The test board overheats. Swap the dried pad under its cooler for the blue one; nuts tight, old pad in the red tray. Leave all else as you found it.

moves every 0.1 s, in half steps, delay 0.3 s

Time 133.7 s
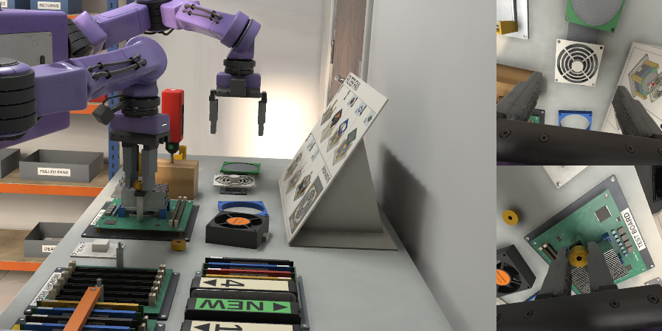C515 R455589541500600500408500540024e423539463 L496578618500600499600500499094e443515682

hold
hold
hold
hold
hold
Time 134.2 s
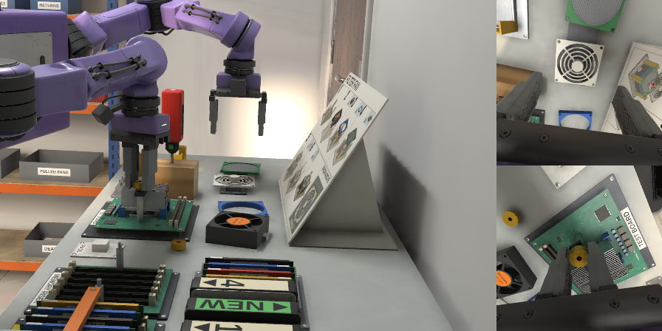C515 R455589541500600500409500541024e423539463 L496578618500600499600500499094e443515682

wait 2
R500502500500476500511
R501502499500448500500
R501502499500408500500
R500502500500380500500
R500500500500362500500
R500500500500354500500
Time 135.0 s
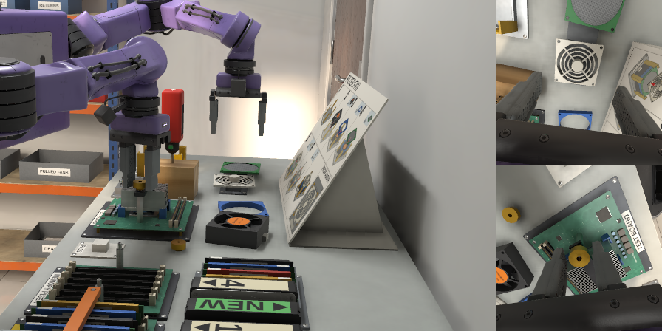C515 R455589541500600500403500526035e423537463 L496578618500600499600500499094e443515682

R500498500500350500500
R500500500500348500500
R500500500500348500500
R500500500500350500500
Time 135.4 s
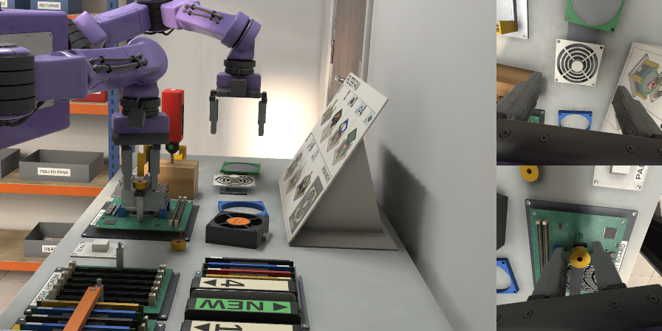C515 R455589541500600500411500453035e423531463 L496578618500600499600500499094e443515682

R500498500500350500500
R500498500499350499500
R500498500499348499500
R500500500500348500500e498478504
